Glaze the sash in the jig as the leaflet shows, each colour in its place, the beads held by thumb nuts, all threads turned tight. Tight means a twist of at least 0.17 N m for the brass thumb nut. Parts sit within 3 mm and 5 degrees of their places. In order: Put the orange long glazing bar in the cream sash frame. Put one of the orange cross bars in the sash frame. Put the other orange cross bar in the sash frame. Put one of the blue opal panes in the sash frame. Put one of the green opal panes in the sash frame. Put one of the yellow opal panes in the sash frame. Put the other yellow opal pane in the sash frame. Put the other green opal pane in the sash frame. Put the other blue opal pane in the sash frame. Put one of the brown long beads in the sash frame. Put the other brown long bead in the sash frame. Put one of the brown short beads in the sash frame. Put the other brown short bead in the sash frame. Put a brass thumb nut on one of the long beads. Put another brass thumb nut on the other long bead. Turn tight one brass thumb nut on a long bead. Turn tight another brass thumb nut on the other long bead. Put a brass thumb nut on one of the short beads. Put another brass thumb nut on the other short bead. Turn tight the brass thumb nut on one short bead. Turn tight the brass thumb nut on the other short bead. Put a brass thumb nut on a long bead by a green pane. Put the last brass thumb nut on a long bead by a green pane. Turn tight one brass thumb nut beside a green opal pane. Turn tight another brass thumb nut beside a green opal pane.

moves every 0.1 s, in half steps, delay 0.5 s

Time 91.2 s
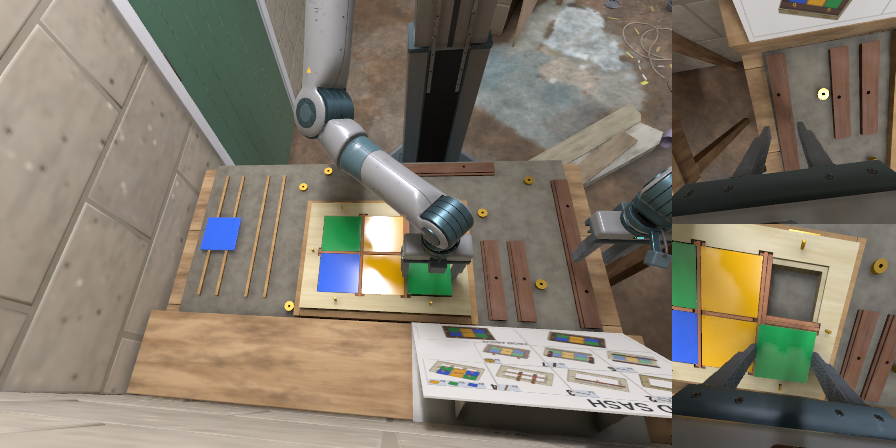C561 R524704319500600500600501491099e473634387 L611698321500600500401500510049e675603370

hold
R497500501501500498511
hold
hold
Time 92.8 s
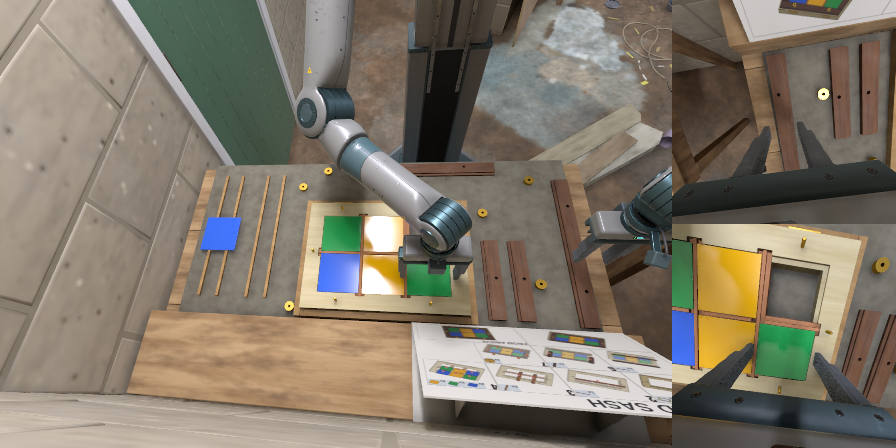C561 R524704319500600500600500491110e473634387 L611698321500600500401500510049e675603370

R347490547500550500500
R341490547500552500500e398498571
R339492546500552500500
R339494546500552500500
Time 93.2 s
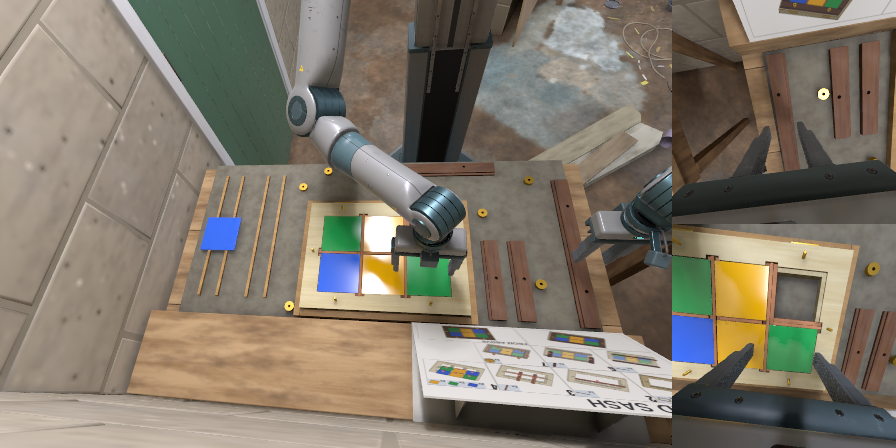C561 R519697321500600500599500484110e467634389 L611699321500600500401500510049e675603370

R340496549502552501500
R339496548502552501500
R339496548502554501500
R339498548500554500500
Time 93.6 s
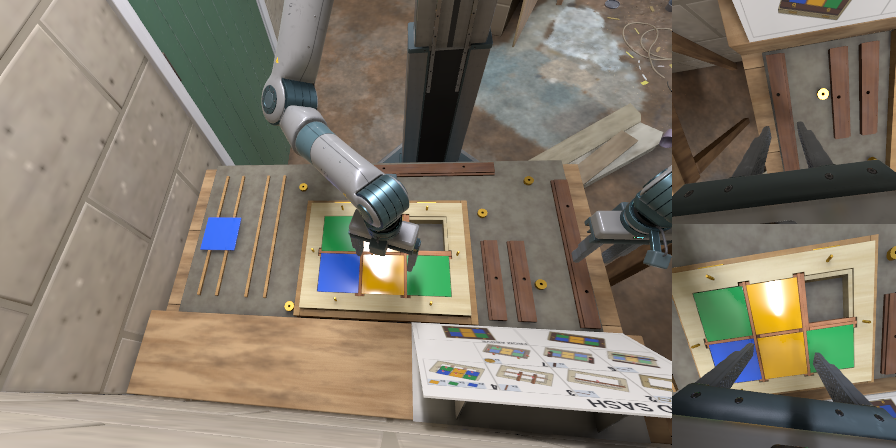C561 R496695328500600500591499459110e452635400 L611698321500600500401500510049e675603370

R340500549499554502500
R340502549499552502500
R340504549499552502500e441468561
R341504547499552502500
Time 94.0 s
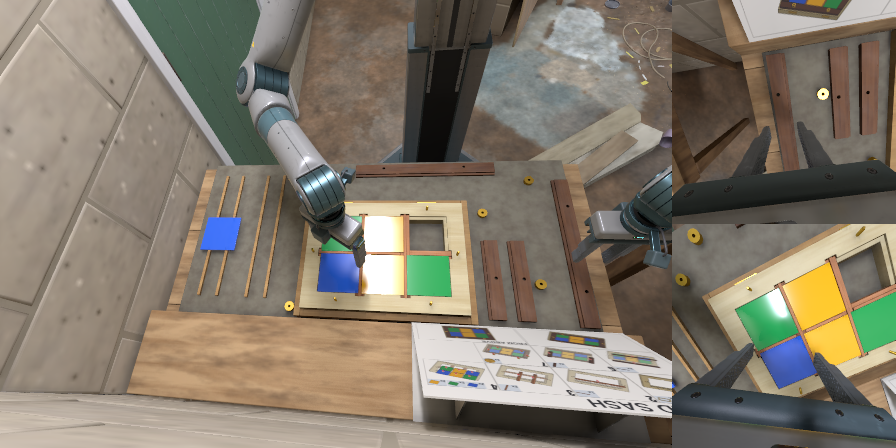C561 R470695335501600500575500434110e437634414 L611698321500600500401500510049e675603370

R341506547500552500500
R341506547500552500500
R341508547500552500500
R345508548501552503500
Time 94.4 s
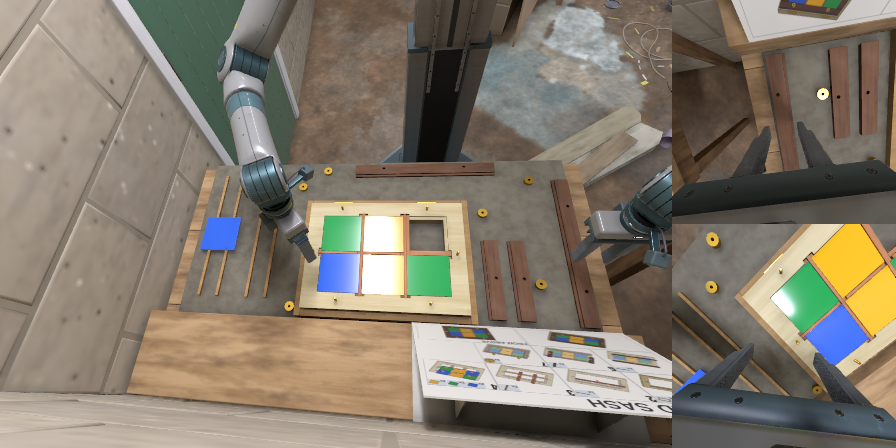C561 R444695343501600500552500415110e425630426 L611698321500600500401500510049e675603370

R360508543501546503500
R381506536501540503500
R417504526499528502500
R449500517499518502500
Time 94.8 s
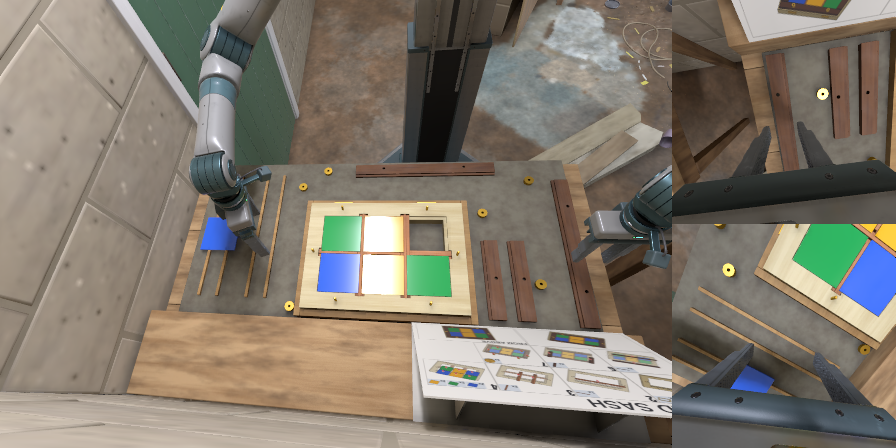C561 R418696350501600500525500403110e417625436 L611698321500600500401500510049e675603370

hold
hold
hold
hold
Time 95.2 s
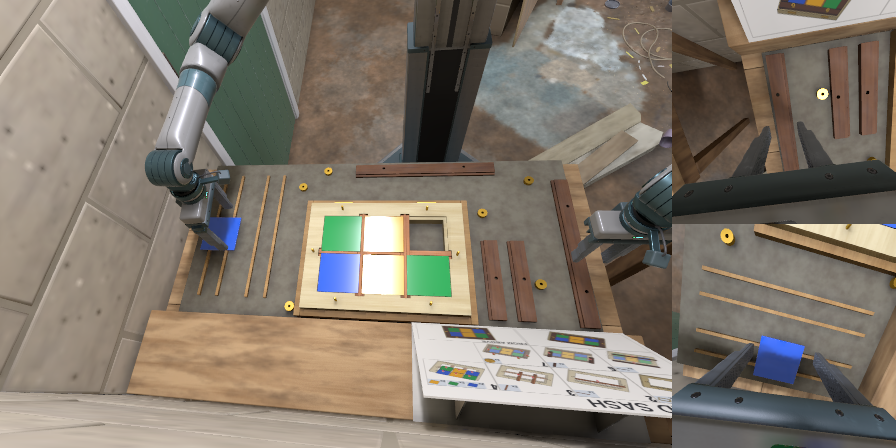C561 R395698357501600500498500400110e413621440 L611698321500600500401500510049e675603370

hold
hold
hold
R504496501
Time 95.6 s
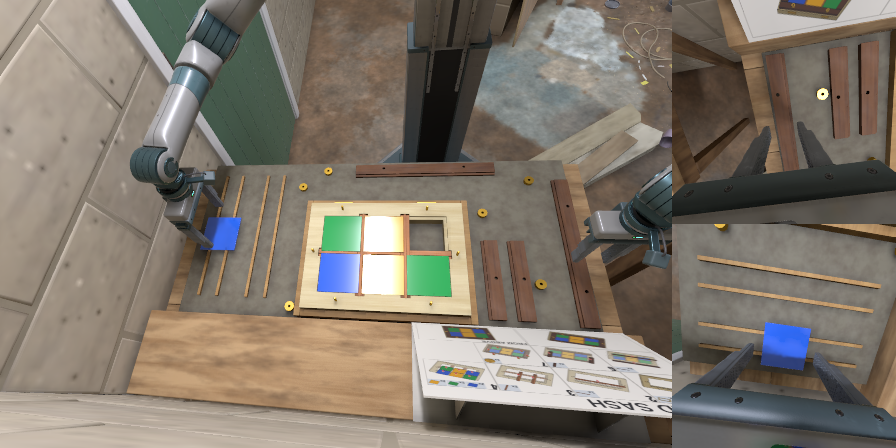C561 R388698359501600500491500400110e412620441 L611698321500600500401500510049e675603370

R506496502
hold
R504498501
hold
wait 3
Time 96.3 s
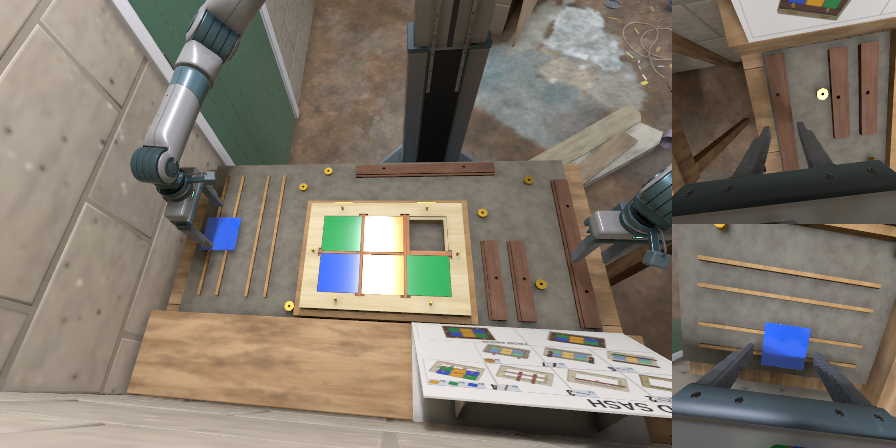C561 R388698359500600500491500400110e412620441 L611698321500600500401500510049e675603370

hold
R500504500
R499516497
R497530497
R499542497
R498548499
R499548502
R501538503
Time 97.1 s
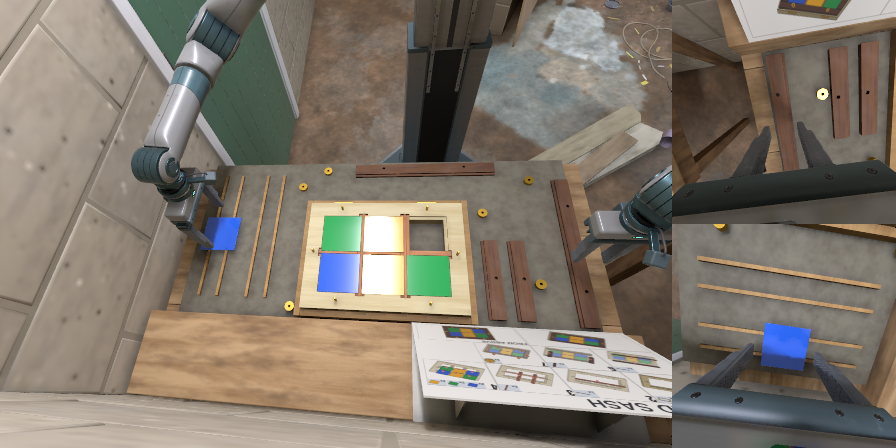C561 R388699359500600500491500400110e412620441 L611698321500600500401500510049e675603370

R501526503
R502514501
R502508501
hold
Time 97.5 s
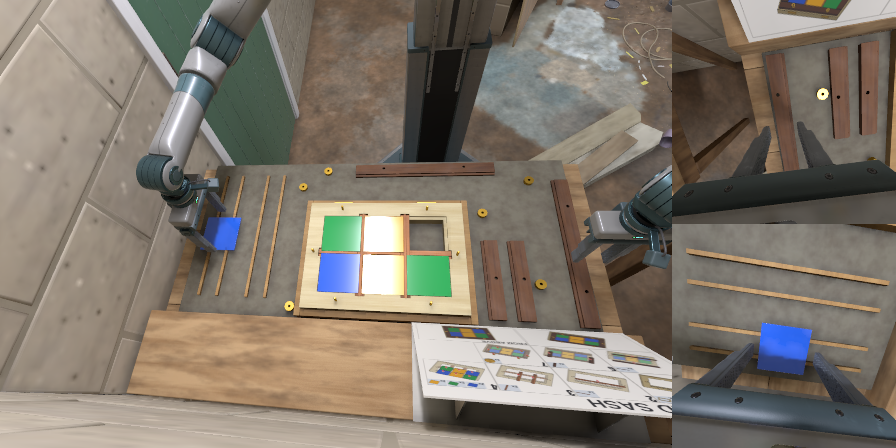C561 R388705358501600500491500400110e414622438 L611698321500600500401500510049e675603370

hold
hold
R501498503500500500460
R501498503500500500460
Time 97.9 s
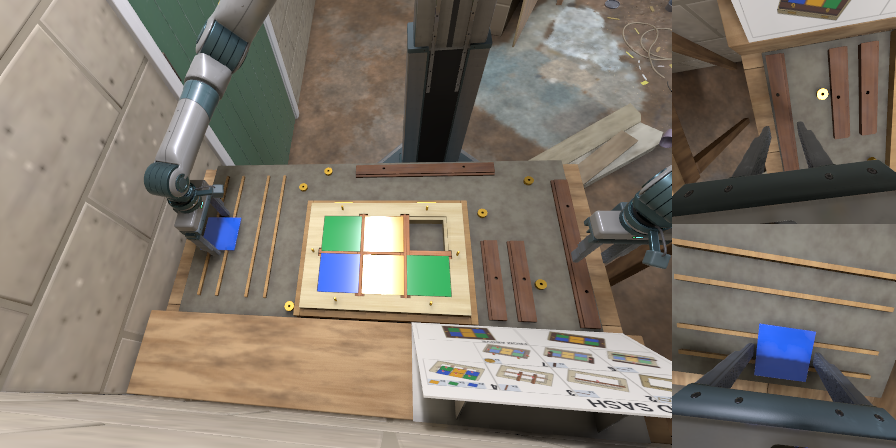C561 R388711359500600500491500400110e416624437 L611698321500600500401500510049e675603370

R501498503500500500460
R502496501499500502490
R501496503499500502490
R501496503500500500490
hold
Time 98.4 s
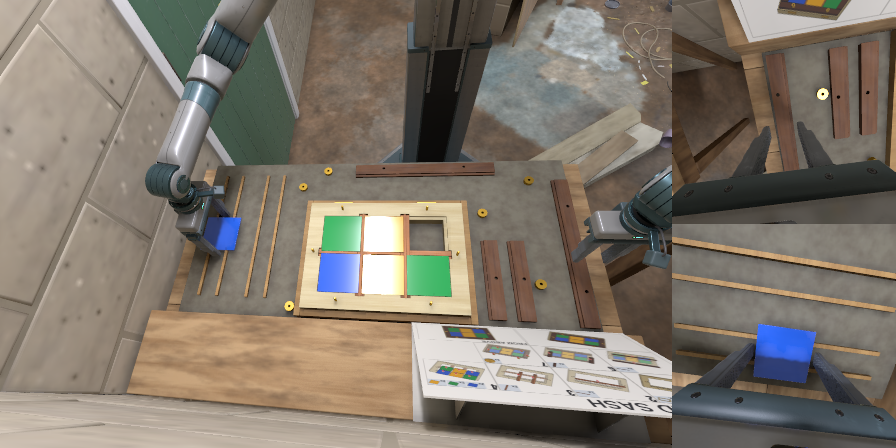C561 R388711358500600500491500400110e416624437 L611698321500600500401500510049e675603370

hold
hold
hold
hold
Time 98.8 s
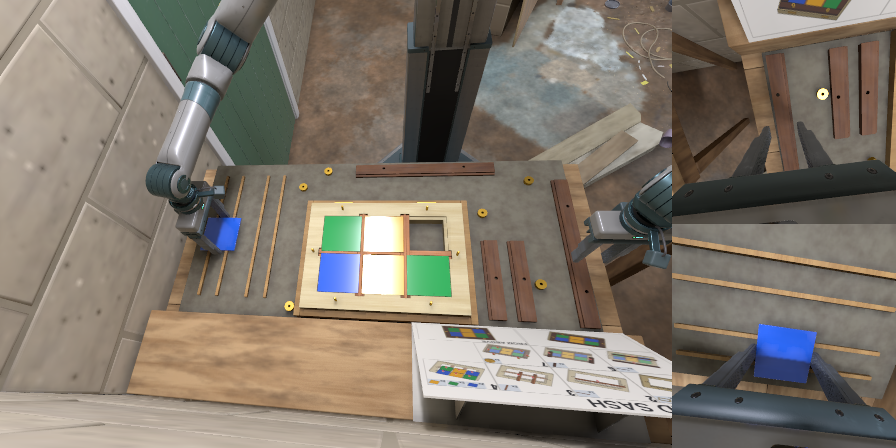C561 R388711358500600500491500400099e416624437 L611698321500600500401500510049e675603370

R504486501
R504472501
R502444501
R506422502
R519422501500494500500
R542440501500486500500
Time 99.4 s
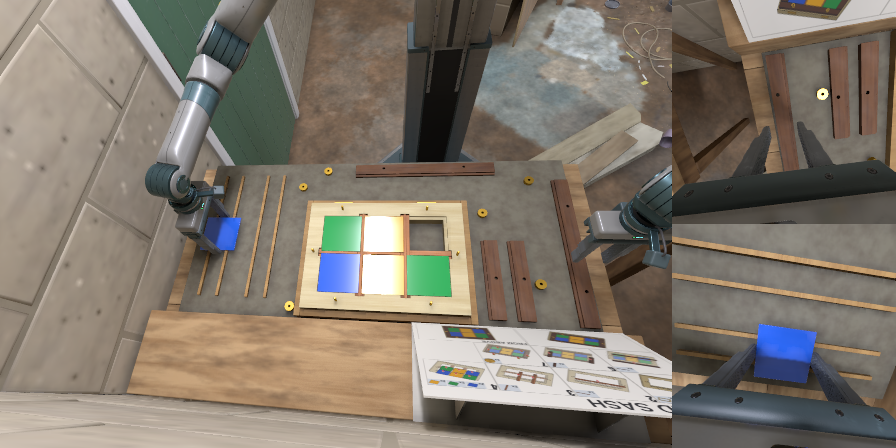C561 R387711359500600500491500400099e416624437 L611698321500600500401500510049e675603370

R581464496500474500500e496498511
R614478492500464500500
R645486491500454500500
R664488489501448498500
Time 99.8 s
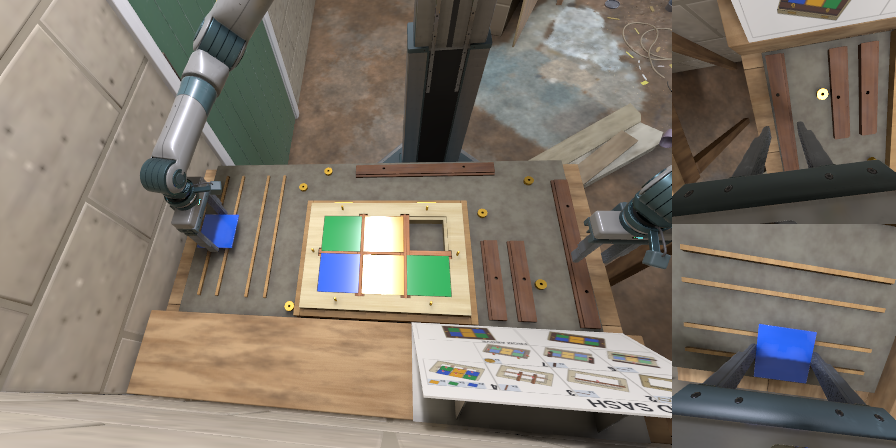C561 R388705358500600500491500400099e414622438 L611698321500600500401500510049e675603370

R671490490501446498500
R673490489501444498500
R676494487501444498500
R674494487501444498500
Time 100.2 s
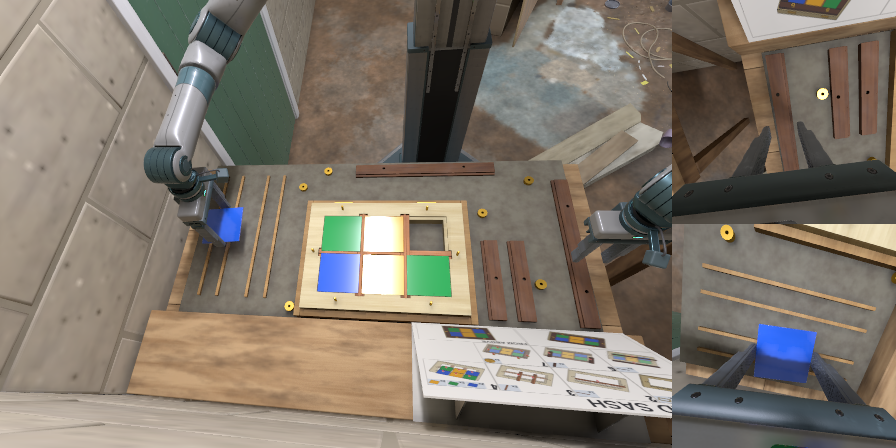C561 R398697357499600500502500400099e413621441 L611698321500600500401500510049e675603370

R676496487501444498500
R673498489501444498500
R676500487499444497500
R673502489498444499500
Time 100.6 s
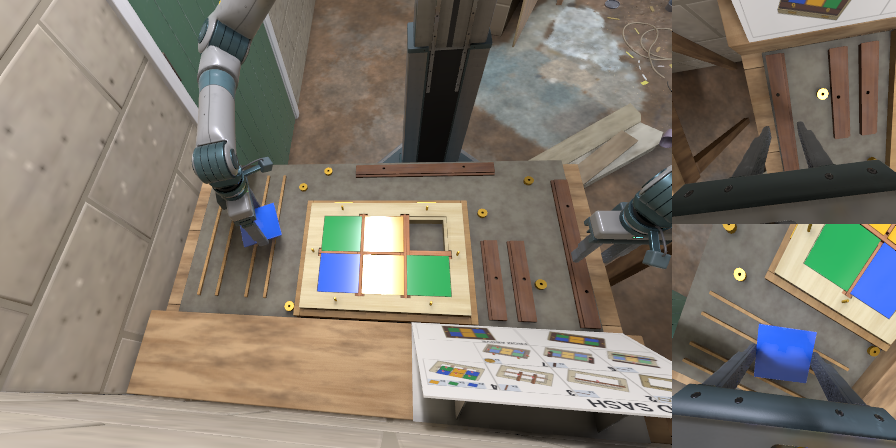C561 R424696355499600500531500405099e417626440 L611698321500600500401500510049e675603370

R673502489498444499500
R673504489500444500500e581528426
R673506489500444500500e587526422
R674508487501444498500e594522420
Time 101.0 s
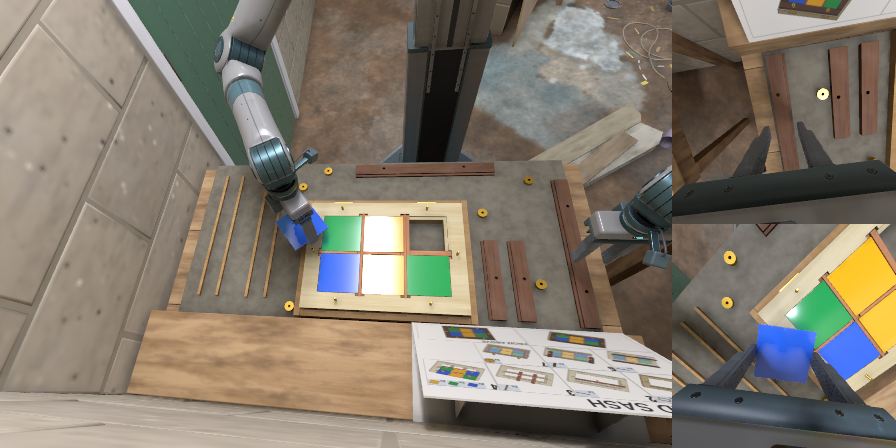C561 R449695353499600500556500417099e425632433 L611698321500600500401500510049e675603370

R672508486501446498500e600520422 L499498502
R667508488501446498500
R651508491500452500500
R629506493498458499500
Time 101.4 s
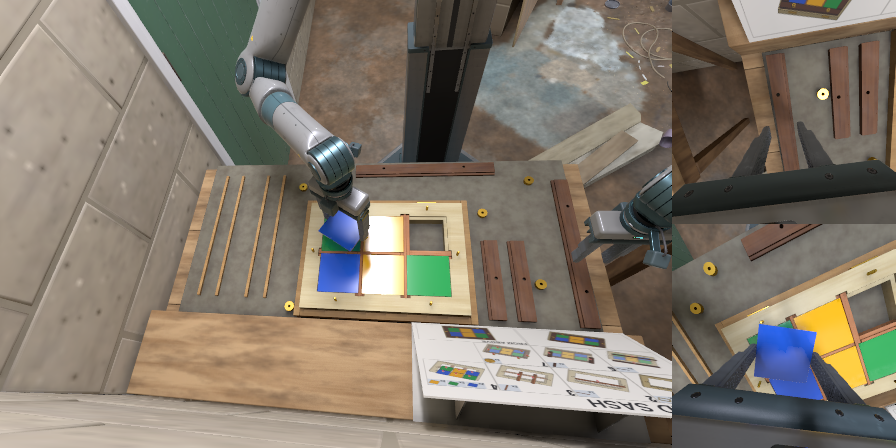C561 R480696350500600500582500442099e437638423 L611698321500600500401500510049e675603370

R589504495498470499500
R555502497498482499500
R525500501
hold
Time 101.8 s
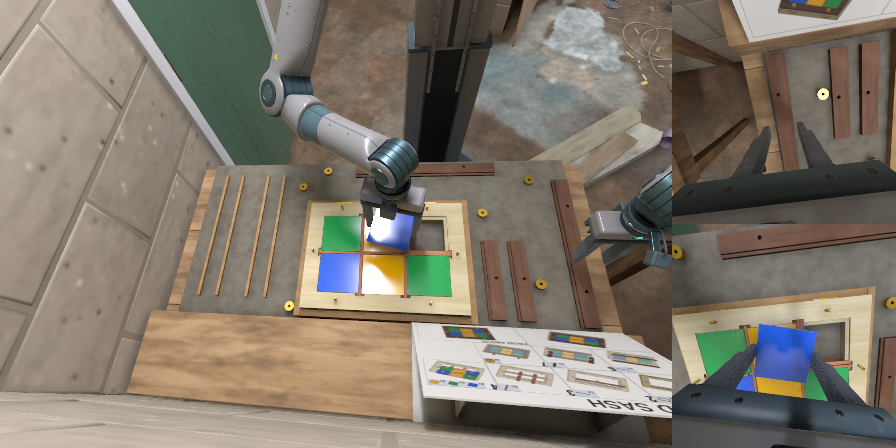C561 R508698347500600500595500470099e452641410 L611698321500600500401500510049e675603370

hold
hold
hold
hold
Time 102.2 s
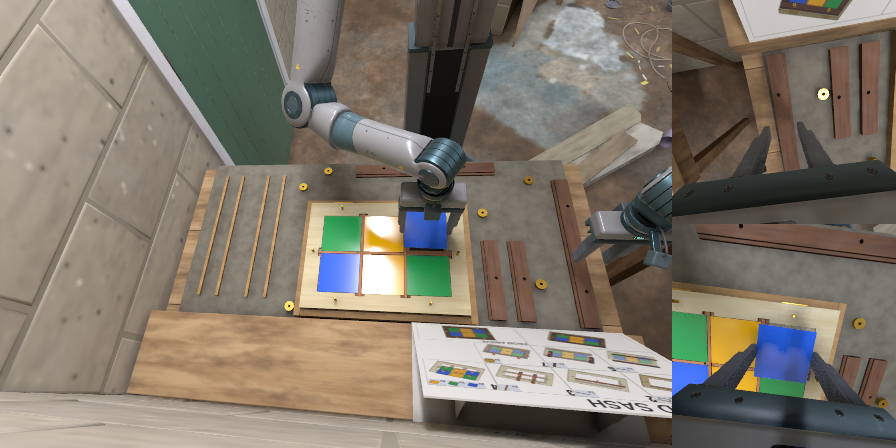C561 R526699346499600500599501489099e464642403 L611698321500600500401500510049e675603370

hold
R495498502
hold
hold
R497498501
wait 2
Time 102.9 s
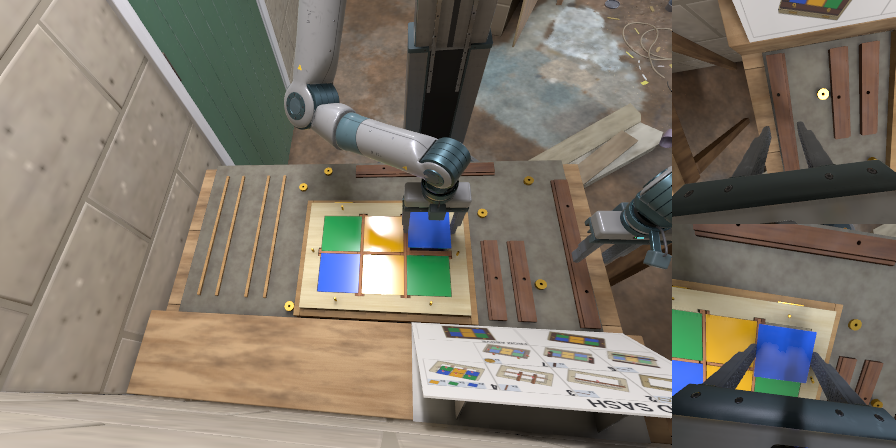C561 R527700346500600500600500491099e465642403 L611698321500600500401500510049e675603370

hold
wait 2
R499504502 L498506506
R497512501 L497518507
R499522504 L496536509
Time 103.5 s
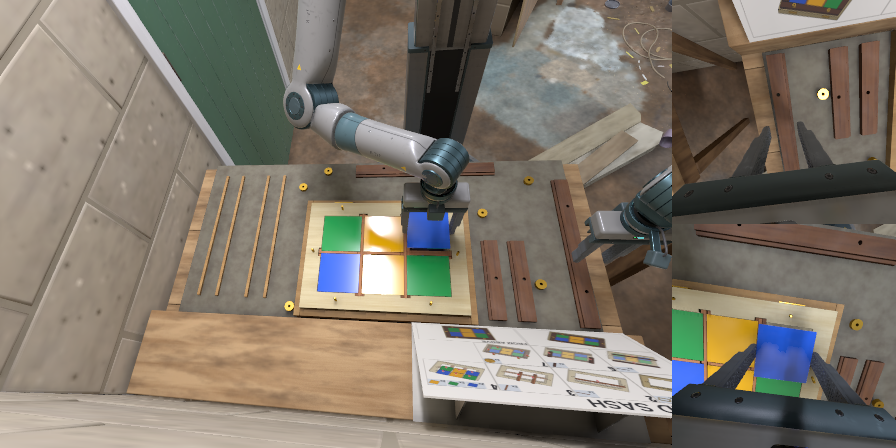C561 R527700346500600500600500490099e464642403 L611698321500600500401500510049e675603370

R499524502 L495548507
R499524502 L496554505
R497518501 L498554506e479522499
R497514501 L499544504
R499508502 L499530502
L499516502
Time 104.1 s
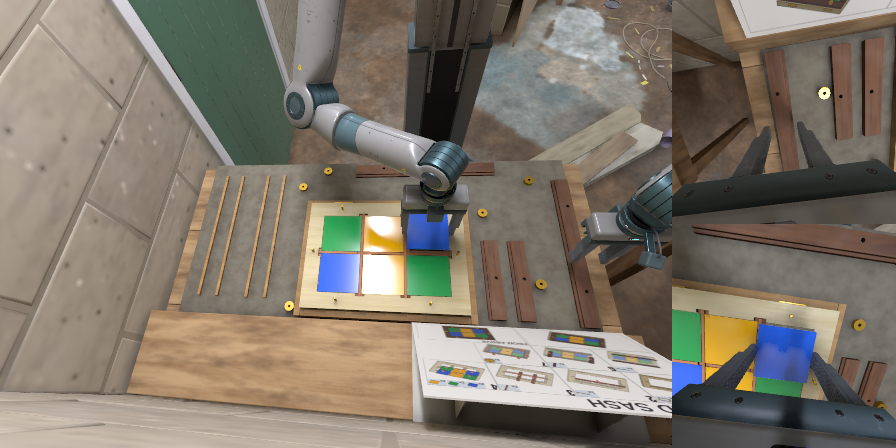C561 R527702346500600500600500490099e464643403 L611702322500600500401500510049e674604370

L499508502
hold
hold
hold
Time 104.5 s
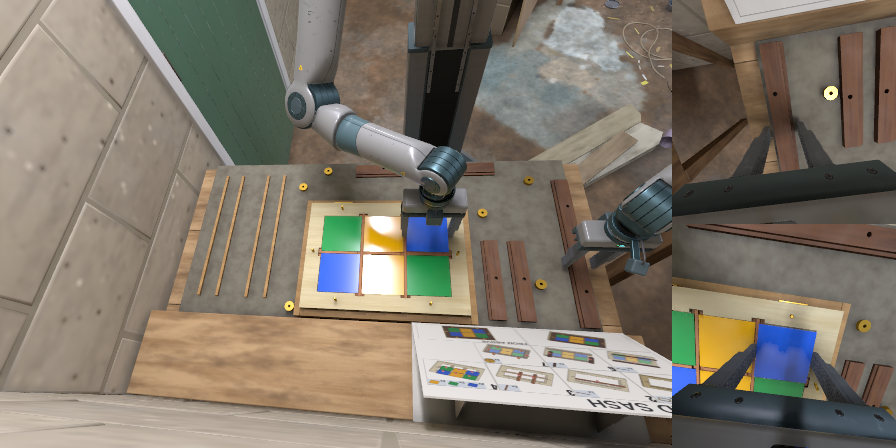C561 R527705346500600500600500490099e465643404 L610711322500600500401500510049e671608371

L499498502500500500460
L499498502500500500460
L499498502500500500460
hold
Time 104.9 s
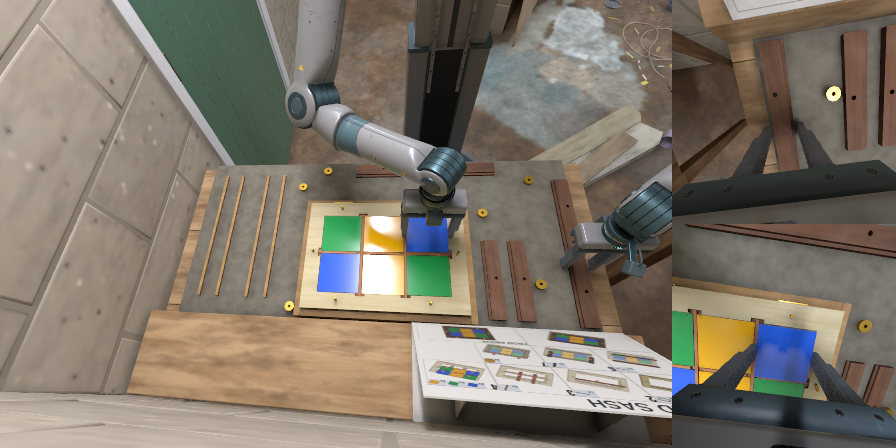C561 R527706346500600500600500490099e465644404 L611712322500600500401500510049e671609371

hold
hold
R499500502501500498511
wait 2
R497498503
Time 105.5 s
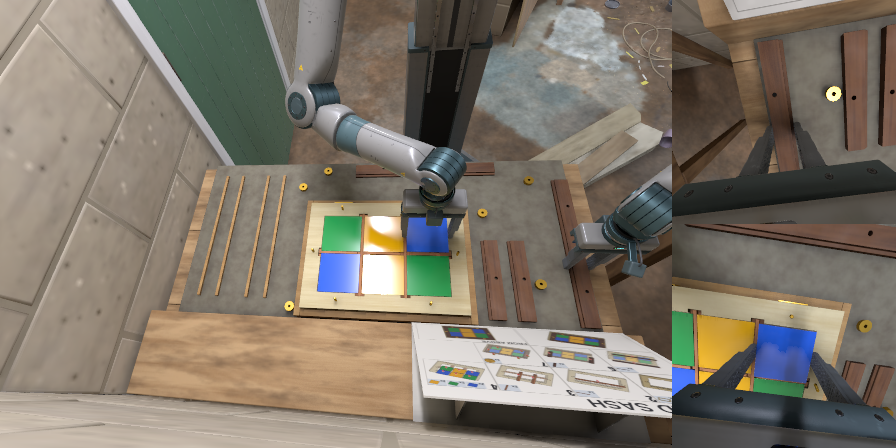C561 R527706346500600500600500490099e465644404 L611713322500600500401500510037e671609371

hold
hold
hold
hold
R499486502 L497488503
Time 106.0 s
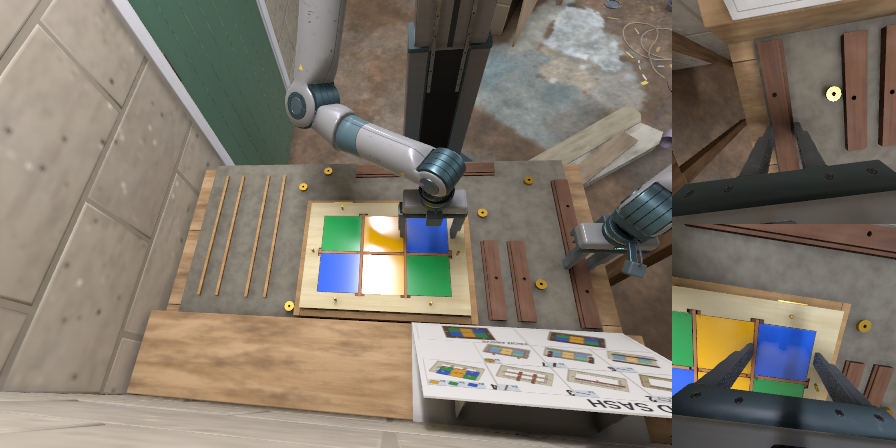C561 R527706346500600500600500490110e465644404 L611713322500600500401500510037e671609371

R499474502 L497474503
R497452503 L499442502
R488438508 L499418504
R467442524 L492412505500496500500
R441458544502500501460 L474424512500490500500
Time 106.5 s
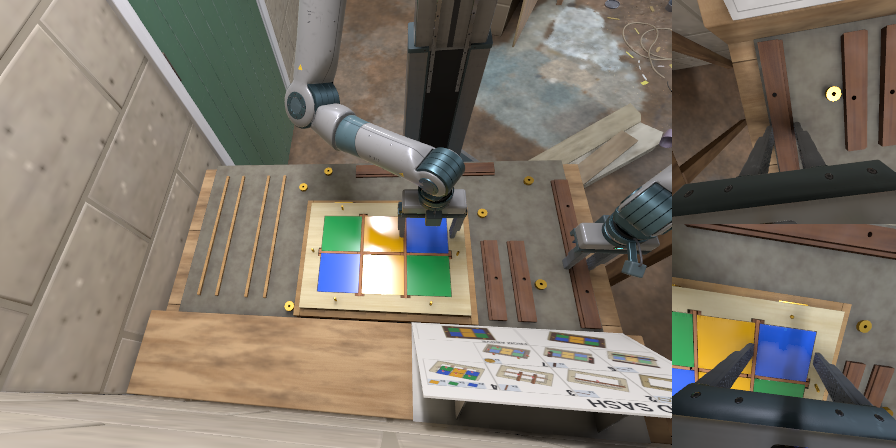C561 R526706346500600500600500490110e465644404 L611713322500600500401500510037e671609371

R407472565502500501460e409488549 L444448524502476501500
R379478583500500500460e385480572 L411468537502460501500
R361480595500498500475 L378482550500446500500
R355484601500496500500 L358488560501436498500
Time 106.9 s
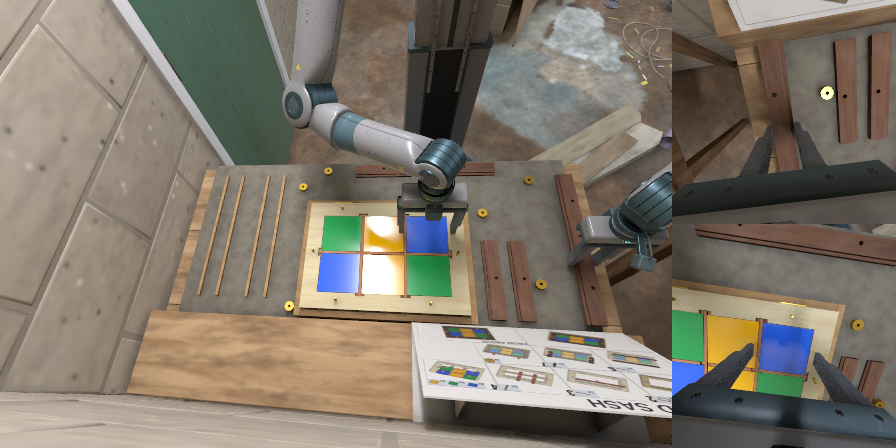C561 R526699346500600500600500490110e464643403 L610704322500600499400500510037e673606371

R353486605502484501500 L347490564501432498500
R354490603502468501500 L342492567500430500500e388562479
R354492603502442501500 L343494565500428500500e380562484
R354496603502420501500 L342496567500428500500e372564492
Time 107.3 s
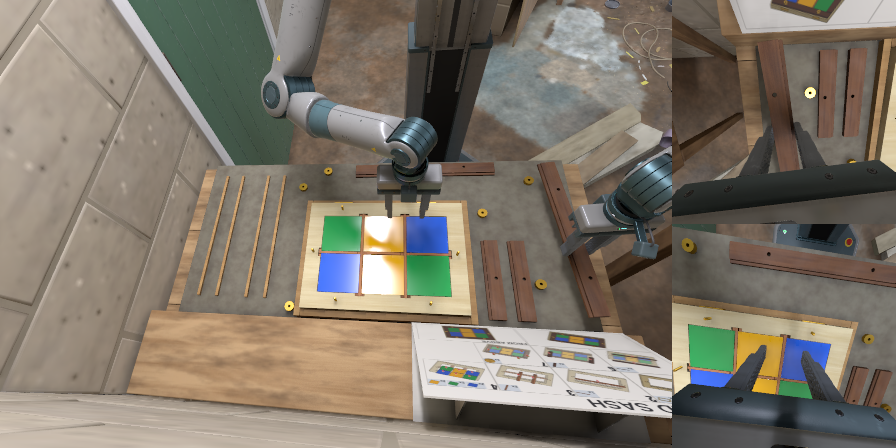C561 R511694356500600500600500490051e451641410 L601696326499600500400499495037e673604369

R355500601500402500500 L342500567500428500500e365566500
R362504600500396500500 L342502567500428500500e359564511
R382504586500402500500 L345506565499428502500e356562520
R405502569502416501500 L345508565499426502500e352558530
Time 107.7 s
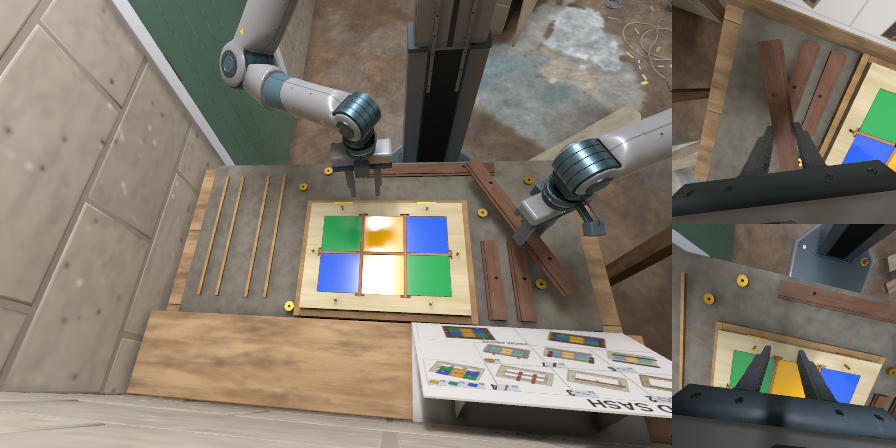C561 R487692373500600500600500501049e428633428 L577694336500600500409500458037e658613366

R440502546502440501500 L345510565499428502500
R467500524500462500500 L350512563499430502500
L365512558500436500500
L385510551499446502500
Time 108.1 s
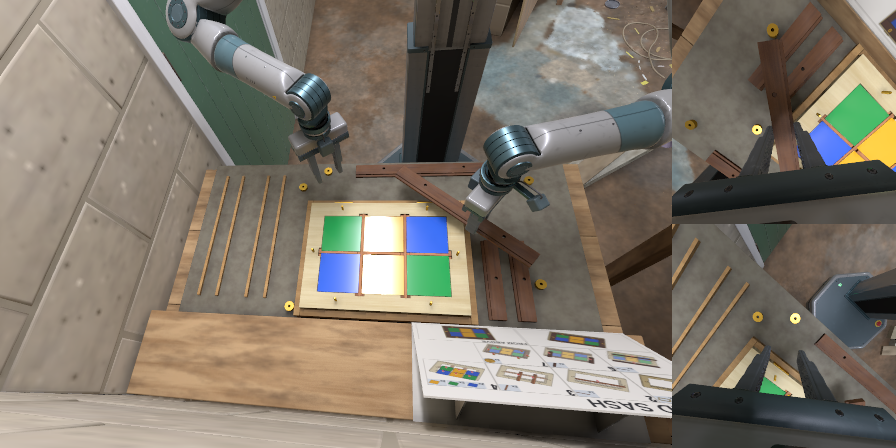C561 R464692389500600499586500552049e405611444 L551695347500600500433500426037e637623366

L418504535499462502500
R503498503 L450502524499476502500
hold
L493500506
